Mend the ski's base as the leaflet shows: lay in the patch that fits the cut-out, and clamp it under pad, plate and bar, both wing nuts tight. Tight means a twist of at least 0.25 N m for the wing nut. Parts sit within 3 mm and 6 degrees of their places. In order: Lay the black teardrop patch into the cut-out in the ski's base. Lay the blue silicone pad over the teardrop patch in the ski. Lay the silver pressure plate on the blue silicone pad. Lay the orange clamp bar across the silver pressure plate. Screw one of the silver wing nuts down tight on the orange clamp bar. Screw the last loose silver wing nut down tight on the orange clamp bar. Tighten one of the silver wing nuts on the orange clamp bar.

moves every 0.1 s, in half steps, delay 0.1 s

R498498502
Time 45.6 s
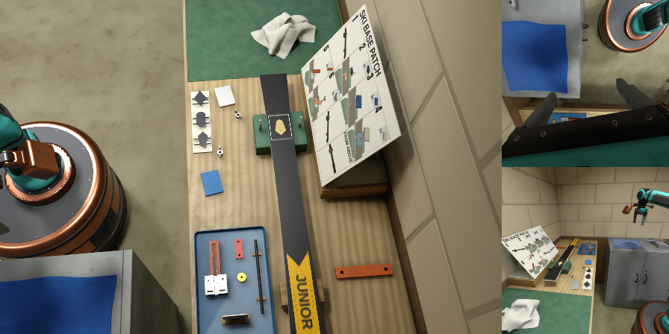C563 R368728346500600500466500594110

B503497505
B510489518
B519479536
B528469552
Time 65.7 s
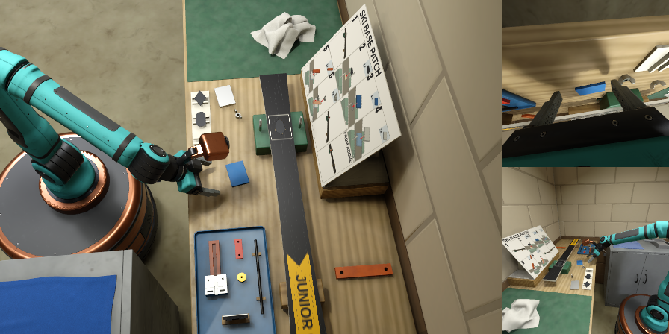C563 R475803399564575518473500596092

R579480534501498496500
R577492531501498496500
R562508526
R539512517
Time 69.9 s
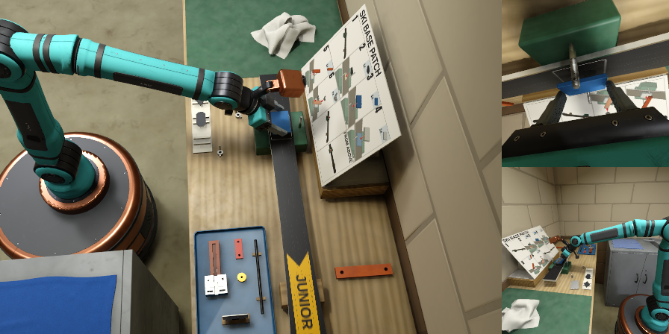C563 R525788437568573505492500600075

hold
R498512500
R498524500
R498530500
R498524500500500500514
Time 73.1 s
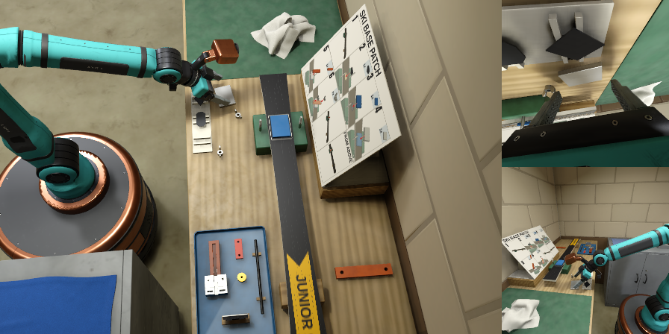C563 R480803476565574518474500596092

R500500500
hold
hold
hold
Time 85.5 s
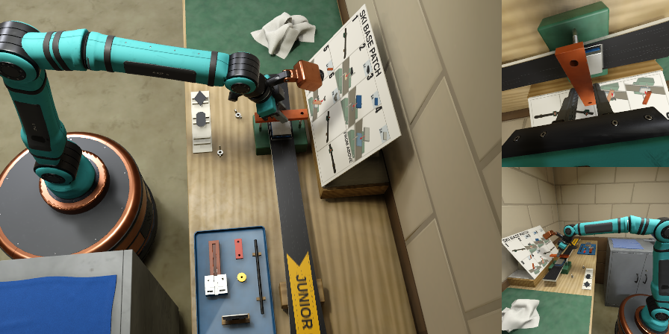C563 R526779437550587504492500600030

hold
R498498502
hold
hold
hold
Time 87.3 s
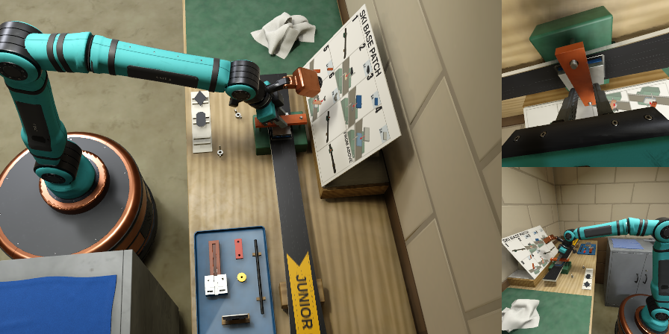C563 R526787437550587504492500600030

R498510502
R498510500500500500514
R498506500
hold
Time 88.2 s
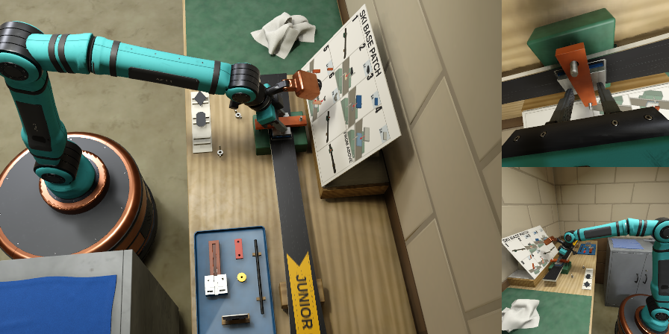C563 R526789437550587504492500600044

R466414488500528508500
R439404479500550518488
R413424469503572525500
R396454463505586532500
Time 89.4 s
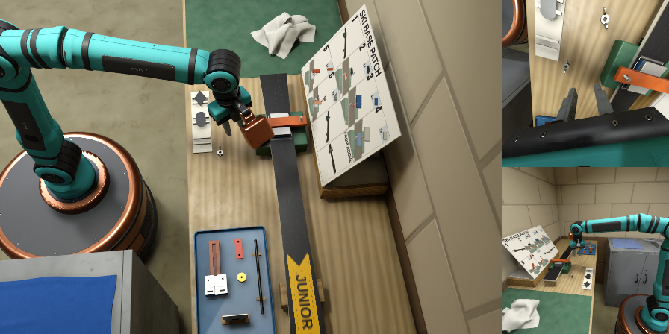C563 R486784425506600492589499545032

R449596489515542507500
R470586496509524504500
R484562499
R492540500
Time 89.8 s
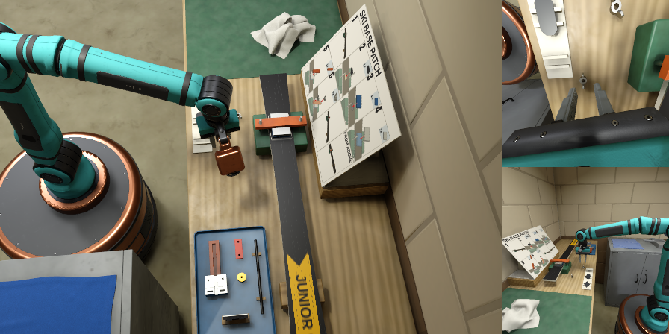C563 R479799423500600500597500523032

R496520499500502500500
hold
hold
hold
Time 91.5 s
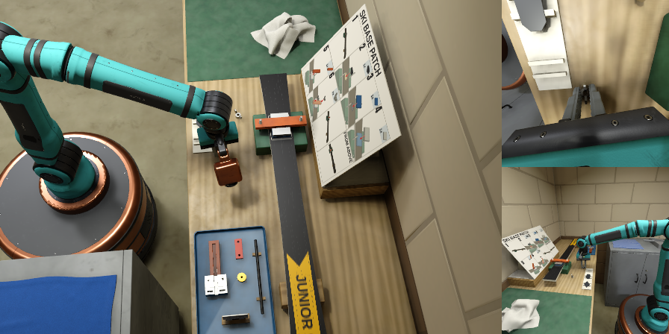C563 R478810423500600500597500523016

hold
R500470500
R504440501
R518400504
R535374510500498500500
R564364518500496500500
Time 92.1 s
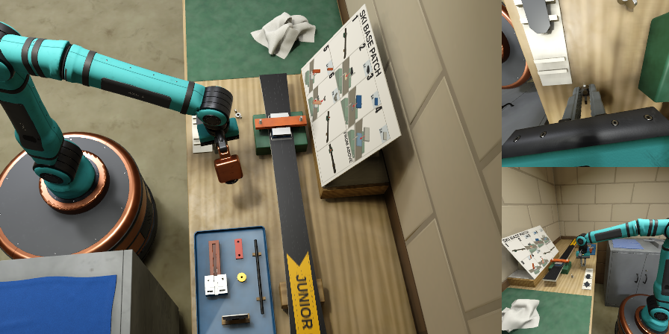C563 R479800423500600500597500522016

R591374524500494500500
R618398532500492500500
R637424536500490500500
R651450539500490500500
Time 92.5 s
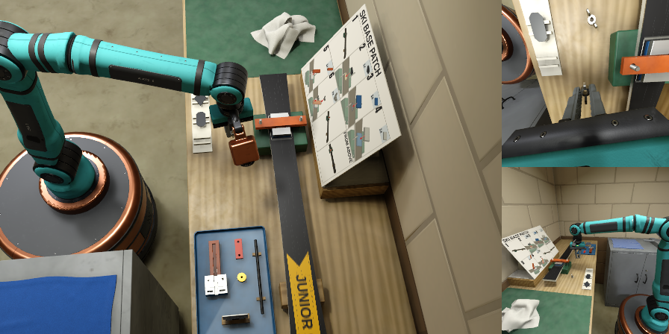C563 R494782427500600500597500526016

R659470541500490500500
R660484543500490498500
R657494542500490498500
R639504537500490498500
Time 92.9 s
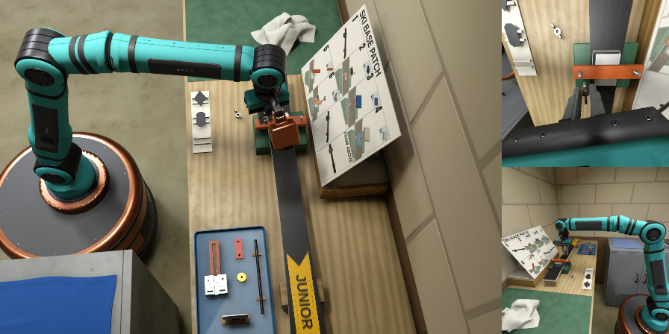C563 R518776433500600499595501531016

R616512531500492498500
R581520522502494500500
R548522513
R523518507
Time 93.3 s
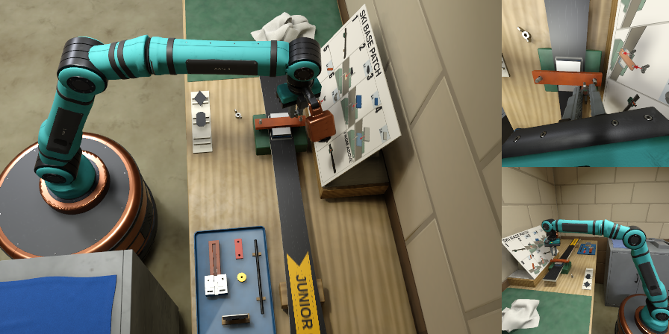C563 R536779438499600500594501535016

R509512504
R502506502
hold
hold
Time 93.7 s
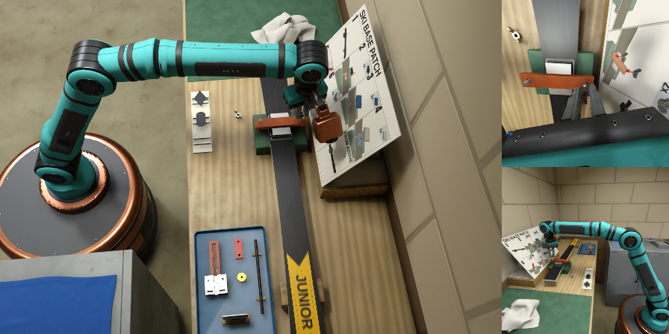C563 R538781438499600500594501535016

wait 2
R498498500
R498502500498500498500
R498506500
R498510502
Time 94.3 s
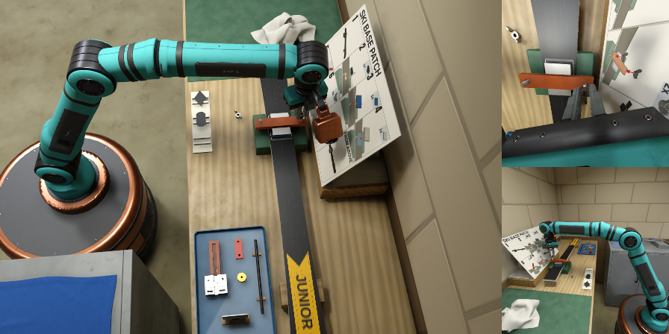C563 R539782438500600500594500535016

R498510502
R498512502
R498512500
R496512499
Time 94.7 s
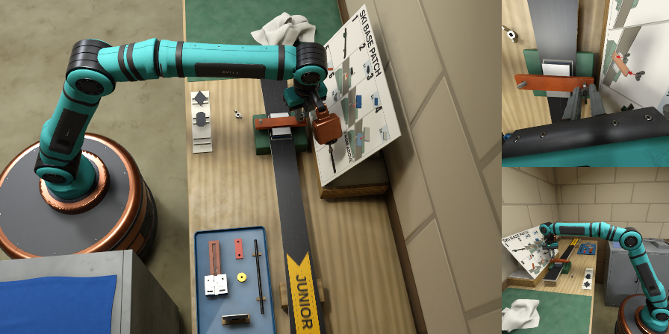C563 R539784438500600499594500535016

R496510499
R496506499
hold
hold
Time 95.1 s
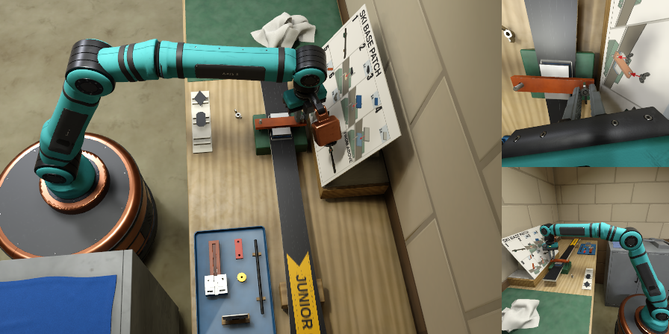C563 R539785438501600499594500535016

R498502502500544500500
R498502502500590500500
R498502502500630500500
R498502502500646500500
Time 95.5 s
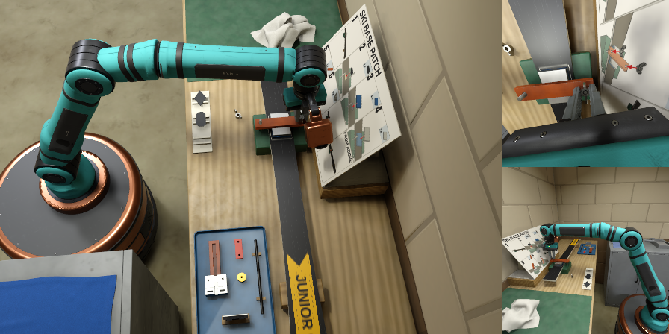C563 R539785438501600499600499501016

R498502502502650500500
R498502500502652500500
R498502500502652500500
R498502500502644502528
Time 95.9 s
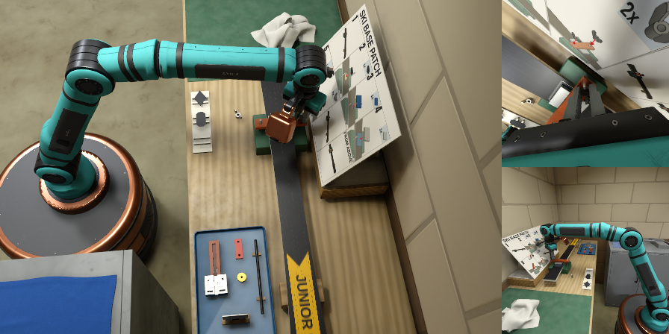C563 R539785438500600500569499428016

R498502500502606502500
hold
R498496502500524500500
R496494501
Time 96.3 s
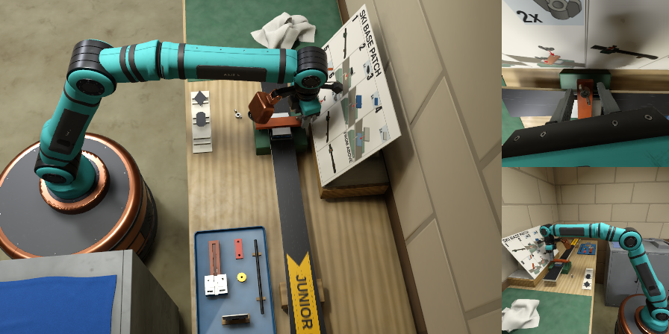C563 R539786438500600500529500404044

R494486507
R489476512
R473476512500494500500
R457482509500490500500
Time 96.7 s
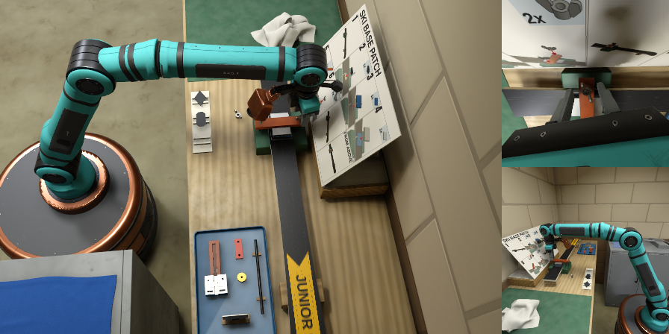C563 R537784440499600500530500405044

R450490512500486500500
R453494520500484500500
R468498532500482500500
R485498540500482500500
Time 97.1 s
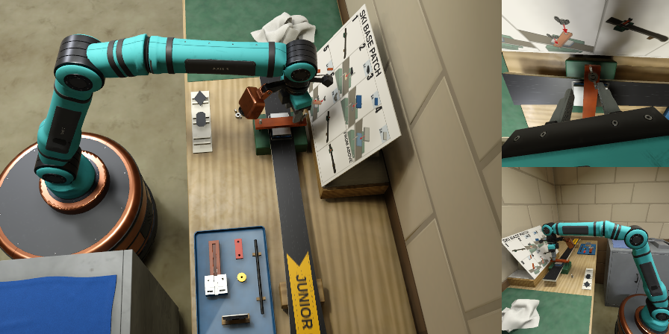C563 R531783442500600500537500407044

R507498542500482500500
R524498540500482500500
R538498531500482500500
R546498516500484500500
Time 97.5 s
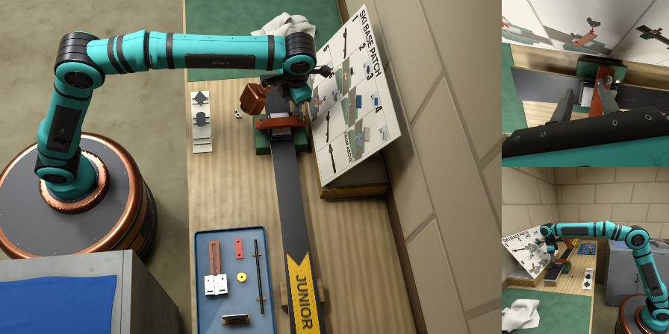C563 R533783448499600499546500411044

R545498500502484500500
R539498482502484498500
R522496466500482498500
R504496456500482498500
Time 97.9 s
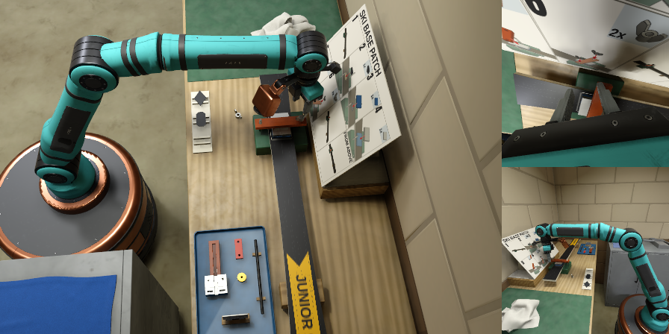C563 R540784447499600500553500415043

R484496451500482498500
R468496452500482500500
R453496461500484500500
R444496474498484500500
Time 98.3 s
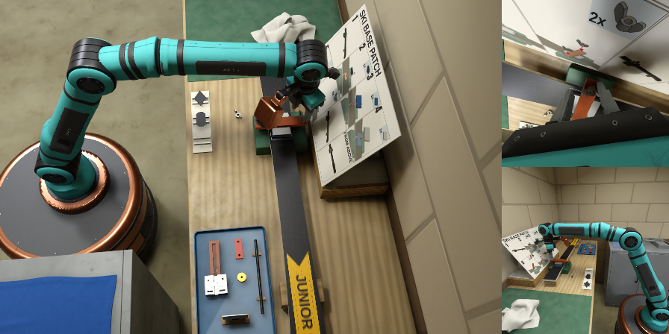C563 R537784440499600500562501421044

R444496492498484500500
R450496512498484500500
R465498529500484500500
R481498541500484500500
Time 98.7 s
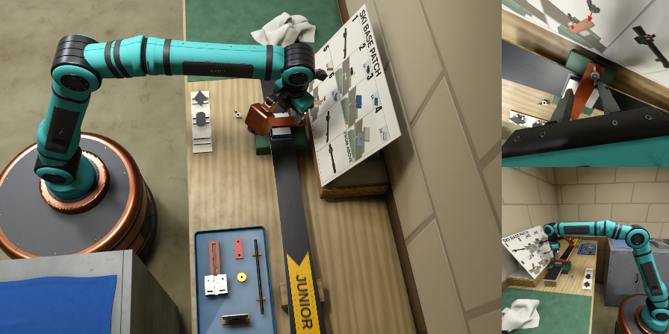C563 R529784440500600500569500428044

R500498547500482500500
R516496547500482500500
R533496538500482500500
R542498525500482500500
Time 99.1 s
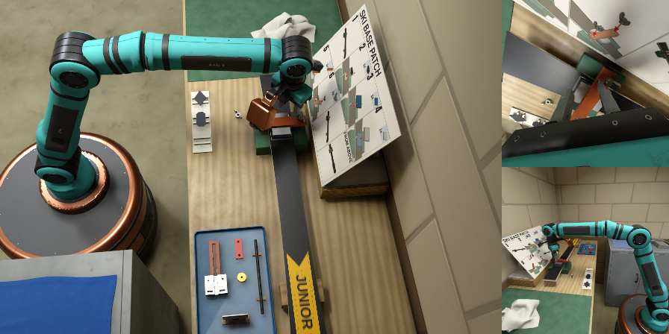C563 R532783447500600500576500434044

R542500505500482500500
R538498486500484500500
R524496466500484500500
R512496455500484498500
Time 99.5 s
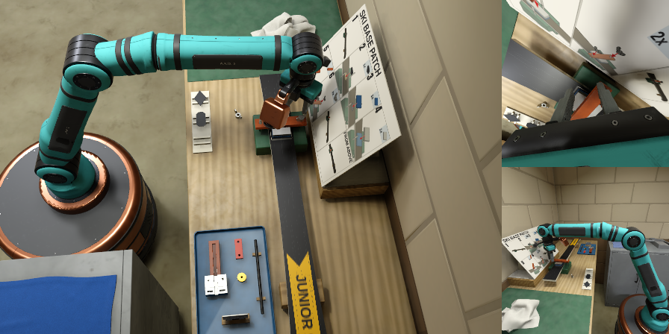C563 R538784445499600500581500442043

R493496447500482498500
R477498446500482498500
R461498453500482500500
R453496463498484500500
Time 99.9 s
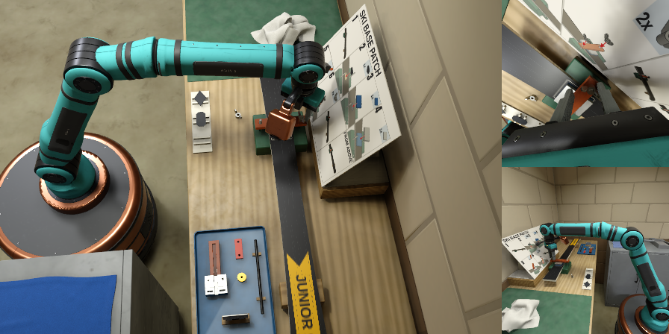C563 R535784437500600500587500450044

R448496485498484500500
R454496504498484500500
R464496525500484500500
R475498540500484500500
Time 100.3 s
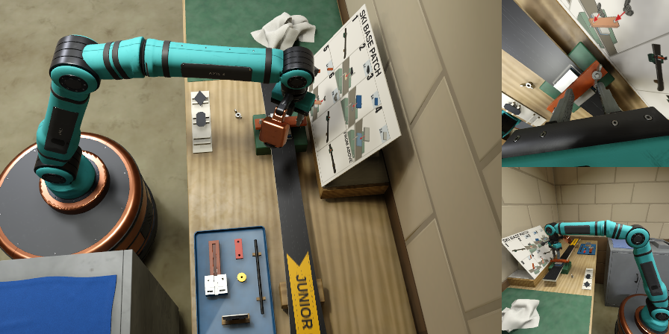C563 R529784437500600500590500457044

R493496550500484500500
R507496551500482500500
R523498544500482500500
R534498532500482500500
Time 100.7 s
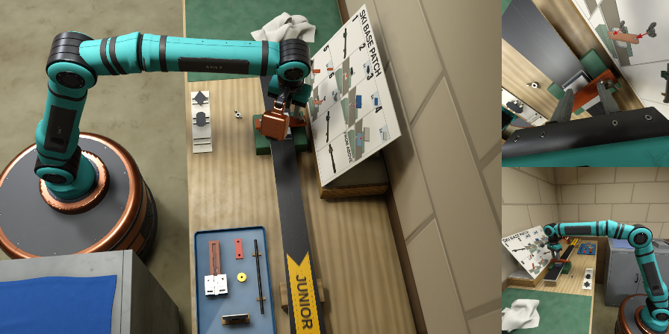C563 R529784444500600499594500465043

R541498511500482500500
R539498490500484500500
R531498470502482500500
R520498455502482498500
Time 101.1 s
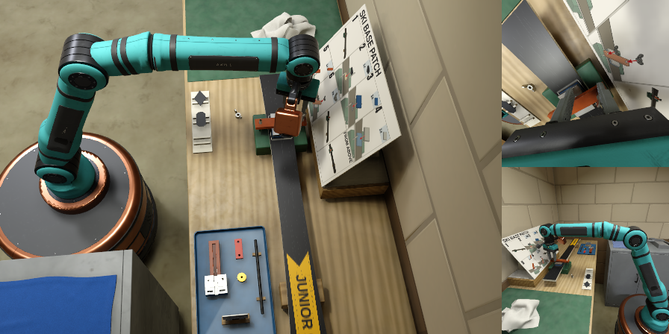C563 R535784444499600499597500474043

R504498444500482498500
R488496440500484498500
R471496447498484500500
R460496458498484500500
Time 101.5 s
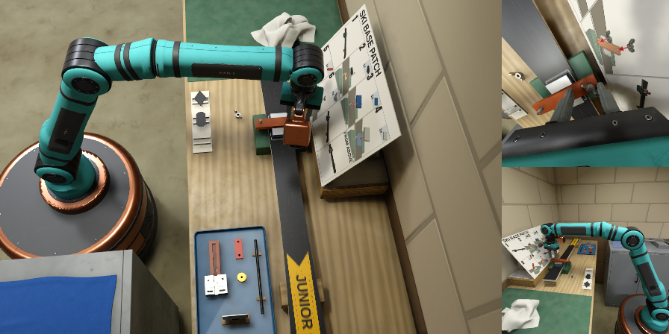C563 R535784436500600500599500484044

R455496480498484500500
R455498500500484500500
R461496520500484500500
R469498538500484500500
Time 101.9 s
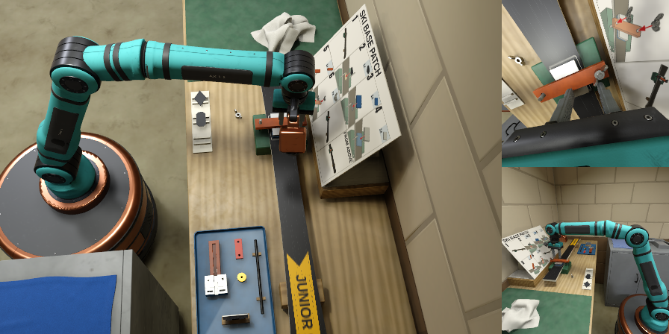C563 R529784434500600500600500492044

R485496548500482500500
R501496553500482500500
R516498547500482500500
R529498537500482500500
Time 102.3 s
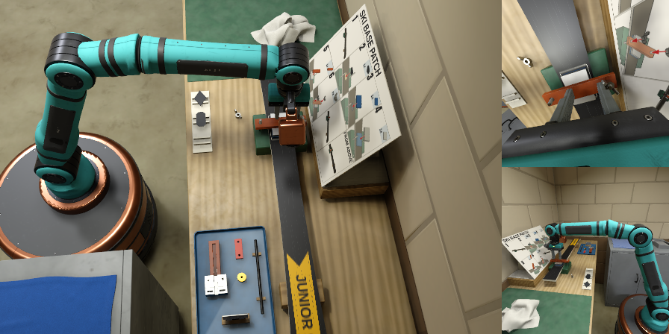C563 R528784441500600499600500502043

R536498514500482500500
R540498494502484500500
R537498473502484498500
R530498457500484498500
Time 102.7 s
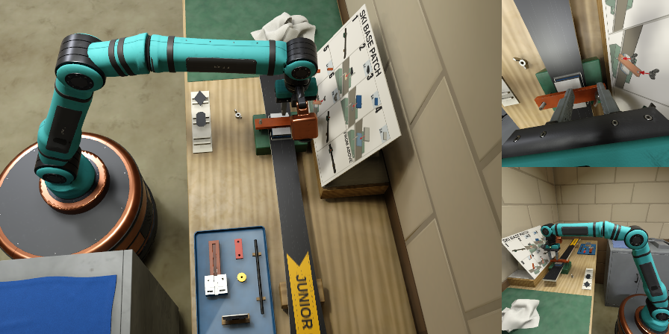C563 R534784442499600500599501511043

R514498446500482498500
R503496447500484498500
R505496477500488500500
R512496511
